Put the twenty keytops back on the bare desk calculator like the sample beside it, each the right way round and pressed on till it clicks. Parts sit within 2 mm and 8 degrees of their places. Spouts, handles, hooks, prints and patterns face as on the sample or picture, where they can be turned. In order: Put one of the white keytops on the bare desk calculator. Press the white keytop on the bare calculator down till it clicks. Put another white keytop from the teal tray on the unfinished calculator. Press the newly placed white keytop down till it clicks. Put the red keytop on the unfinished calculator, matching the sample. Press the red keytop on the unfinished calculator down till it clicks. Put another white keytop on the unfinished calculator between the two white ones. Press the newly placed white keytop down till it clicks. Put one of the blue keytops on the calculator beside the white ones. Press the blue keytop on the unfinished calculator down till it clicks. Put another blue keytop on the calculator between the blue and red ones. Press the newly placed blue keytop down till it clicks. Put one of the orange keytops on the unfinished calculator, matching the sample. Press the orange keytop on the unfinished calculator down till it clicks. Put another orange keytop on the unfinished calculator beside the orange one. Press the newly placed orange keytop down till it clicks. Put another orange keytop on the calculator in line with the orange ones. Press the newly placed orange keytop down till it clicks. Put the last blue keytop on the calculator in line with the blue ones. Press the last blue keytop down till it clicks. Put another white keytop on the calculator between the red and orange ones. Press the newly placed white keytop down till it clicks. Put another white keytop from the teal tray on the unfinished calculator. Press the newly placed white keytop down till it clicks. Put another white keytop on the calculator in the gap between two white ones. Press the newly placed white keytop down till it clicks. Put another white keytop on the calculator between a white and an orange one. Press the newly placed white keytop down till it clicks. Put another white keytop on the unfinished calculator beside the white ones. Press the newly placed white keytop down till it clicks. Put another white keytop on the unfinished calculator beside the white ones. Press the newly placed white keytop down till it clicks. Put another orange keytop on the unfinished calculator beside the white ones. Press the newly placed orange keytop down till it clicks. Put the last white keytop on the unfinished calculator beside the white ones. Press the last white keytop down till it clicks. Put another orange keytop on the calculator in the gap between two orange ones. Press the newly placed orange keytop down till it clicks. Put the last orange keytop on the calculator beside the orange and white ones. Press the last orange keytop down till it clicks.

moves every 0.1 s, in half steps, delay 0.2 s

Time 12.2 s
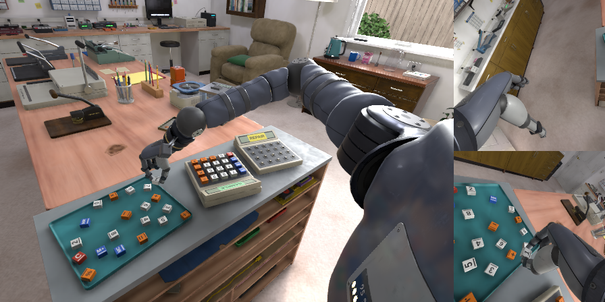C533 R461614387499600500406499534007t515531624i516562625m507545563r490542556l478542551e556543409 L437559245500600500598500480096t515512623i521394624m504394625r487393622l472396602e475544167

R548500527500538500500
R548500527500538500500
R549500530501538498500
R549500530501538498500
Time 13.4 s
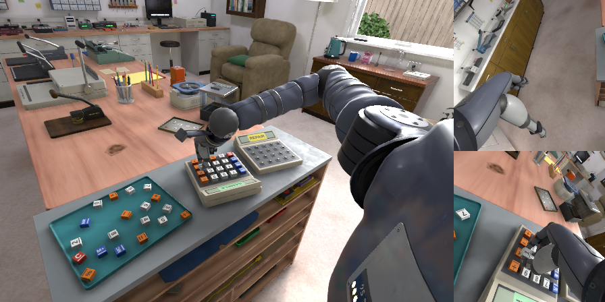C533 R492614406499600500466500594007t515531624i516562625m507545563r490542556l478542551e575546409 L437559245500600500598500480096t515512623i521394624m504394625r487393622l472396602e475544167

R548500527500538500500
R547500529500538500500
R549500530501540498500
R548500527501540498500
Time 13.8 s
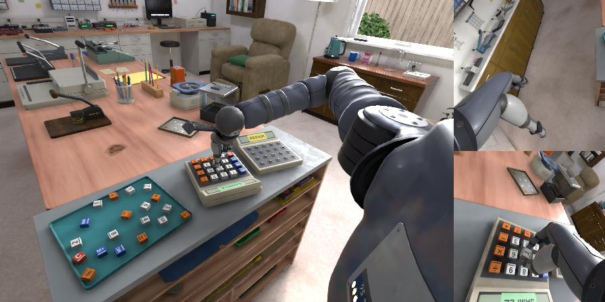C533 R503614412500600500495500600007t515531624i516562625m507545563r490542556l478542551e581546408 L437559245500600500598500480096t515512623i521394624m504394625r487393622l472396602e475544167

R548500527500538500500
R549500530500538500500
R549500530500538500500t503513496r500501500
R548500527500538500500
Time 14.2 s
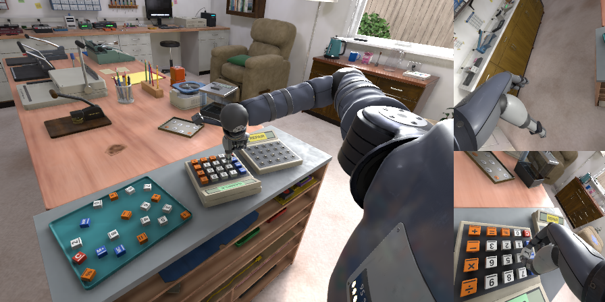C533 R514614418500600500524500597007t515531624i516562625m507545563r490542556l478542551e585546407 L437559245500600500598500480096t515512623i521394624m504394625r487393622l472396602e475544167

R548498527501540498500
R548498527501540498500
R547500529500538500500e519508491
R549500530500538500500e519510491
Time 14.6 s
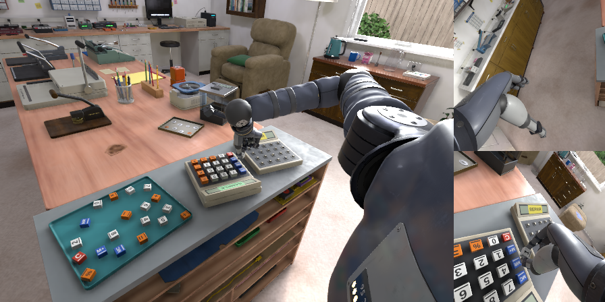C533 R526614425500600500554500584007t516531624i516562625m507545563r490543556l478542551e589547406 L437559245500600500598500480096t515512623i521394624m504394625r487393622l472396602e475544167

R550500528500538500500e517506493
R550500528500538500500t500513496e517504493
R548500527501538498500e514506494
R547500529501538498500
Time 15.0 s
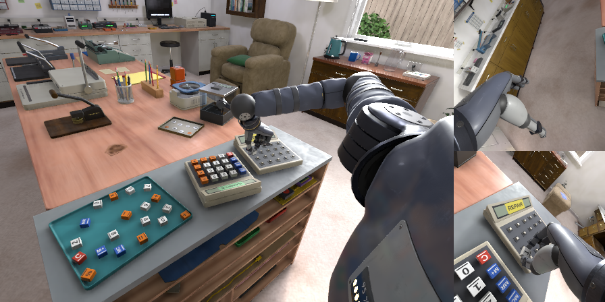C533 R536614431500600500576500565007t516531624i516562625m507545563r490543556l478542551e594548404 L437559245500600500598500480096t515512623i521394624m504394625r487393622l472396602e475543167

R546500527500538500500
R535500521500534500500
R521498513500526500500
R508498507502514501500
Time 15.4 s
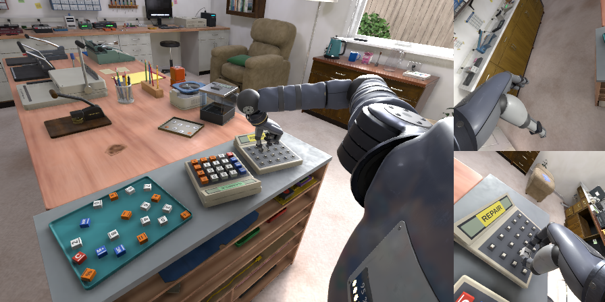C533 R545614436500600500589500545007t515532624i516562625m507545563r490543556l478542551e596549403 L437559245500600500598500480096t515512623i521394624m504394625r487393622l472396602e475543167

hold
hold
hold
R499514496
R500526494498498499500
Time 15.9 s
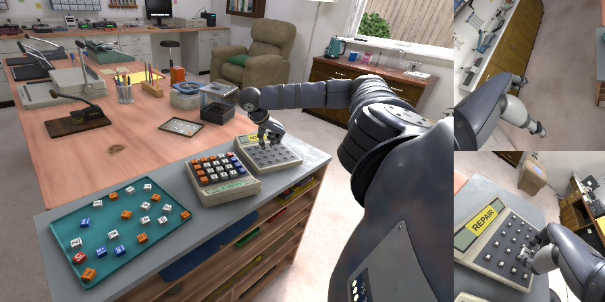C533 R546614437500600501592500539007t515532624i516562625m507545563r490543556l478542551e596549403 L437559245500600500598500480096t515512623i521394624m504394625r487393622l472396602e475543167

R499526496
R501522498
R500520500
R502516501t501509498i502490497
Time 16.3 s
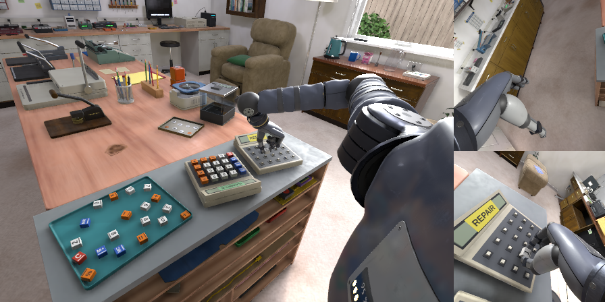C533 R545618436500600500592500540007t515532624i516562625m507545563r490543556l478542551e595548403 L437559245500600500598500480096t515512623i521394624m504394625r487393622l472396602e475543167

R500510500t500503499i500496499
Rt500499500i500501500
Rt500498500i499502500
R500496500t500497500i500503500
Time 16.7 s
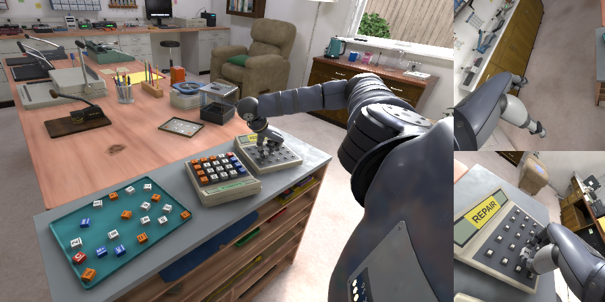C533 R546621436500600500592500540009t515530624i515563625m507545563r490543556l478542551e594548404 L437559245500600500598500480096t515512623i521394624m504394625r487393622l472396602e475543167

R500488500
R503482499t500499500
R510480501504500495500t500499500i500502500m500499505r500499502l500500503
R519480506505500489500t500496500i500504500m500499506r500498506l500499503
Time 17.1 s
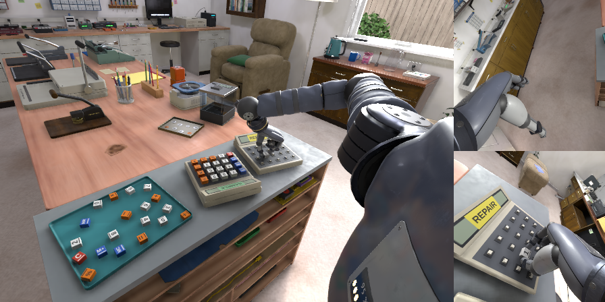C533 R546620436500600500592500540012t515528624i515565625m507545563r490543556l478542551e595548403 L437559245500600500598500480096t515512623i521394624m504394625r487393622l472396602e475543167

R526484510507500485500t500488500i500512500m500500506r500499504l501498506
R528492511506500487500m500498504
R524498510503500490500m499499505r500498503l500500503
R517502507502500494500t500496500r500498504l500500502
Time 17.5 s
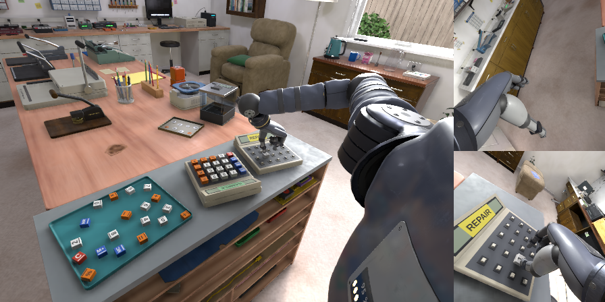C533 R550616438508600504591491540022t515521624i515573626m507544569r490541561l478540556e596548403 L437559245500600500598500480096t515512623i521394624m504394625r487393622l472396602e475543167

R510510503m500501503l500500502
R504520501
R500528500r500501501
R500534500r500501501
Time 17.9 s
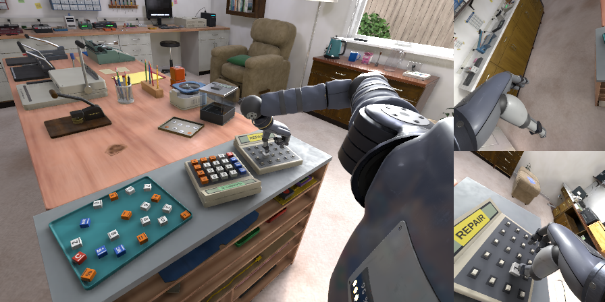C533 R554617439511599505591488540030t515515624i515578625m506543574r490539565l478540559e596547403 L437559245500600500598500480096t515512623i521394624m504394625r487393622l472396602e475543167

R503538503l501499501
Rt500495502r500500501
R507520504t500493503
R507506504497500495500t500498503i500496500
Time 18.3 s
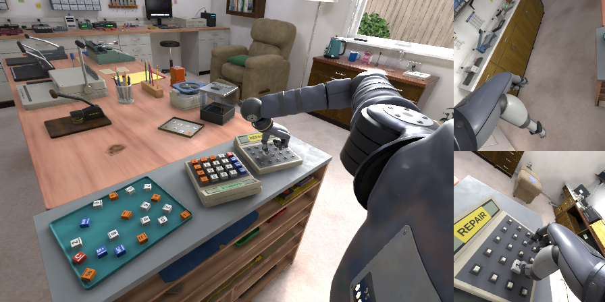C533 R552618439509599506591490540025t515520622i515578625m507544574r490540566l479539560e596547403 L437560243500600501598500480096t515512623i521394624m504394625r487393622l472396602e475543167

R506490506494500506500t500503501i500492500
R503478503491500516500i500495499r500500499l500500499
R489474495494492513500t501511498i501490498m500500497r500500497l500500498
R473482485498484506500t501515497i502486497l501500497
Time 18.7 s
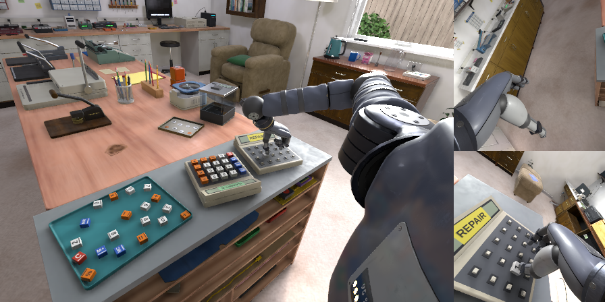C533 R553616440502600501592498540022t515521625i515572625m507544574r490540566l479539560e601548401 L437559245500600500598500480096t515512623i521394624m504394625r487393622l472396602e475543167

R443492474500476500500t499503500i499498501m500500501r500500501l500500501
R418498466501472498500t499497501i499504501
R409500462500470500500t499501500i499500500m500500501r500501501l500501501
R408500459500470500500t500500501i500499500m499500501r500501501
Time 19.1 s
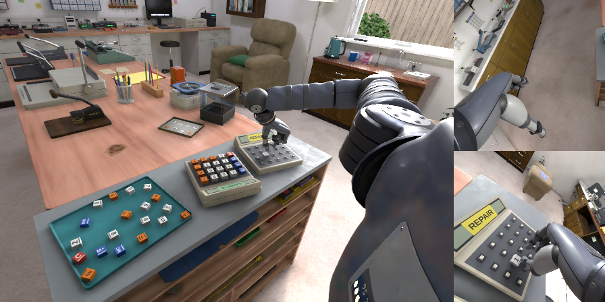C533 R545614435500600500585500552009t516530623i516564624m507544573r490540565l479539559e596547403 L437559245500600500598500480096t515512623i521394624m504394625r487393622l472396602e475543167

R409498457500470500500t501506499i501493499m500500498r500501498l500500498
R410500460500470500500t500497501i499502501m500500501r500500501l500500501
R410502460500468500500m500500501
R408500459497468501500i499504501
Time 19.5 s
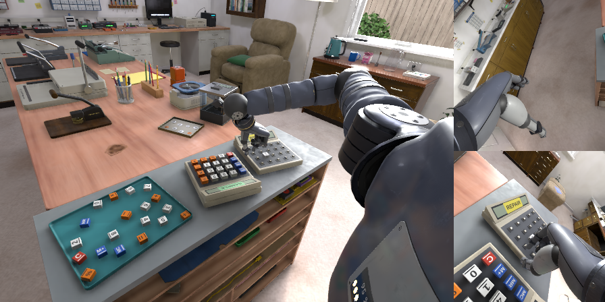C533 R522614426501600501569499572008t515531624i516563624m507544573r490541565l478539559e582545408 L437559245500600500598500480096t515512623i521394624m504394625r487393622l472396602e475543167

R408500459497470501500
R409500462500470500500
R409500462500470500500e422490503
R410500460499470502500e421490499
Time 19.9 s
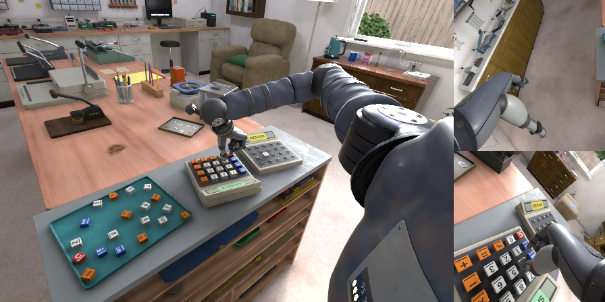C533 R502614417501600500551500586013t515527625i515567625m506543574r490540566l478539560e565545410 L437559245500600500598500480096t515512623i521394624m504394625r487393622l472396602e475543167

R410500460499470502500e425492493
R410500460500470500500e424496487
R408498459500468500500e425494485
R410500460500468500500e430496483
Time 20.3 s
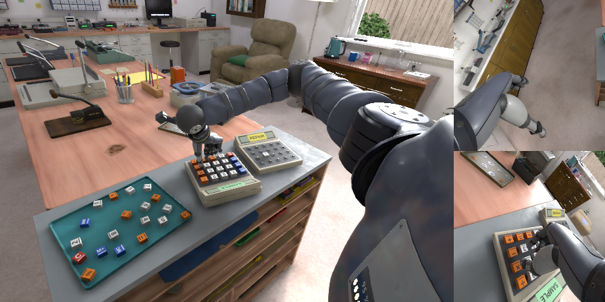C533 R485614409500600500533500594013t515527625i515567625m506544574r490540566l478539560e548543408 L437559245500600500598500480096t515512623i521394624m504394625r487393622l472396602e475543167

R410502460499470502500e431498479
R410506460499470502500e430498474
R410510460500470500500
R413514463502470501500
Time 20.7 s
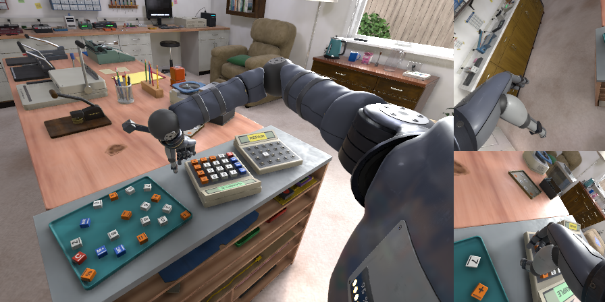C533 R465614400500600500510500599013t515527625i515567625m506544574r490540566l478539560e532542404 L437559245500600500598500480096t515512623i521394624m504394625r487393622l472396602e475543167

R434516471501474503500
R461516484499480502500
R485510493
R496502499499496502500
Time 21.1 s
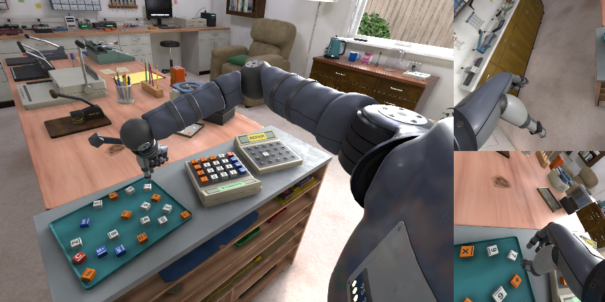C533 R449617393501600500490500599013t515527625i515567625m506544574r490540566l478539560e521544398 L436559245500600500598500480096t515512623i521394624m504394625r487393622l472396602e475543167

hold
hold
R500512500
R502526501500502500500
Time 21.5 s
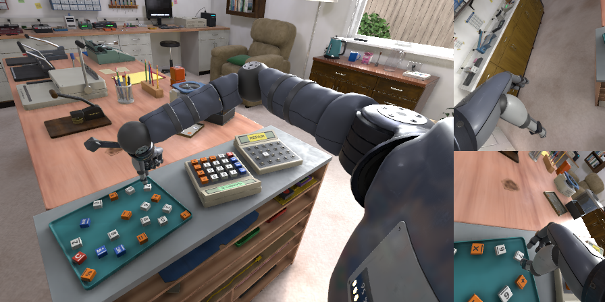C533 R447618393500600500486500599013t515527625i515567625m506544574r490540566l478539560e521544398 L437559245500600500598500480096t515512623i521394624m504394625r487393622l472396602e475543167

R502536501
R502536501
R500528500e493508496
R500518500t500506500i500496500e495504496
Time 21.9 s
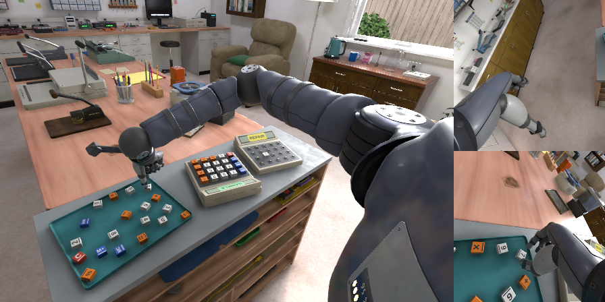C533 R448625393500600500487500599013t515527625i515567625m506544574r490540566l478539560e520547398 L437559245500600500598500480096t515512623i521394624m504394625r487393622l472396602e475543167

R500510500i500495500e495502496
Rt500506500i500495500
Rt500501500i500499500
Rt501506498i501494498m500500499r500500499l500500499
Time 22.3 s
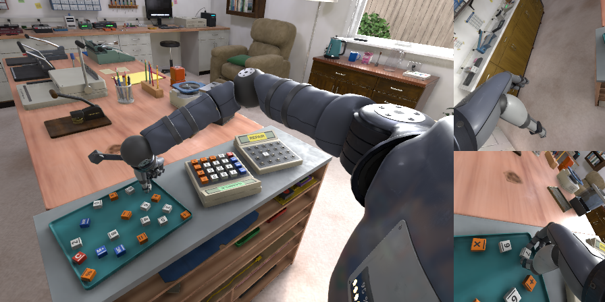C533 R448628393500600500487500599008t515531625i515564626m506543574r490540566l478539560e519548397 L437559245500600500598500480096t515512623i521394624m504394625r487393622l472396602e476543167

R500498500t501511496i502489496m500500497r500500497l500500497
R500492500500498500500t501515495i502485495l501500497
R500478500500490500500i502487496m500500497r500500497
R502466501500480500500t501514496m500500497r500500497l501501498
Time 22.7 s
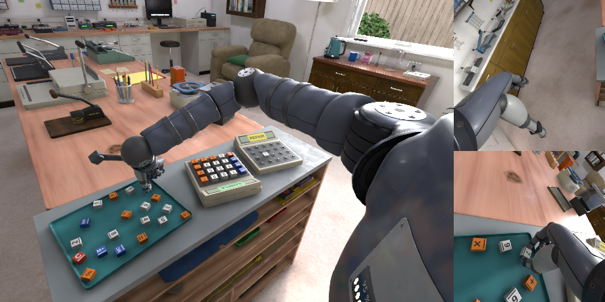C533 R448627393500600500487500599006t515532624i516563625m506544573r490540564l478539558e520547397 L437559245500600500598500480096t515512623i521394624m504394625r487393622l472396602e476543167

R511454505500472500500m500500497l501500498
R522450515500466500500i502487496m500500497r500500497l500500498
R543456530500464500500m500500497r500500497l500500498
R564468543500464500500
